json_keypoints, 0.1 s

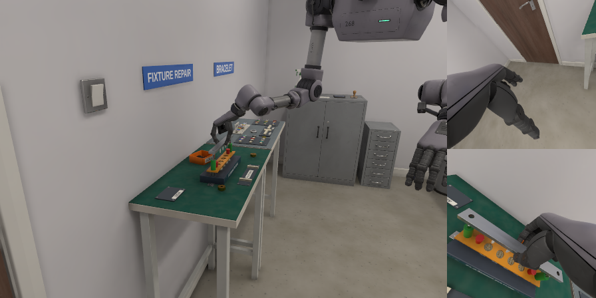R 432 -370 132, 0 0 -100, 57 -82 0, 20, tips 15 31 124, 22 65 125, 5 66 125, -12 43 56, -28 40 51. L 381 348 206, 0 0 -100, -100 0 0, 96, tips 15 12 123, 26 -105 124, 5 -106 125, -16 -106 122, -40 -102 103. Base. Camera 1158 557 476, -59 -75 -30, -79 62 1
{"right": {"points": [431.7, -369.7, 252.2, 420.8, -353.7, 132.1, 443.6, -386.3, 132.3], "thumb": [14.8, 30.6, 124.0], "index": [22.1, 65.2, 125.4], "middle": [5.0, 65.5, 125.1], "ring": [-11.8, 42.6, 55.7], "little": [-27.8, 40.5, 51.0]}, "left": {"points": [381.1, 347.7, 325.7, 323.0, 347.8, 205.7, 439.0, 347.7, 205.7], "thumb": [15.0, 12.0, 123.1], "index": [25.9, -105.4, 124.4], "middle": [5.0, -106.2, 125.3], "ring": [-16.1, -106.3, 121.7], "little": [-39.7, -102.0, 103.2]}, "base": [0.0, 0.0, 0.000]}

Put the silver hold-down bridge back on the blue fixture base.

{"right": {"points": [431.7, -368.8, 248.8, 425.5, -359.3, 128.7, 439.8, -380.0, 128.9], "thumb": [18.7, 63.6, 109.1], "index": [20.1, 45.7, 118.5], "middle": [5.0, 48.9, 117.1], "ring": [-11.6, 42.7, 55.6], "little": [-27.4, 39.7, 51.6]}, "left": {"points": [381.3, 347.7, 325.9, 323.3, 347.8, 205.9, 439.3, 347.8, 205.8]}, "base": [0.2, 0.1, 0.000]}
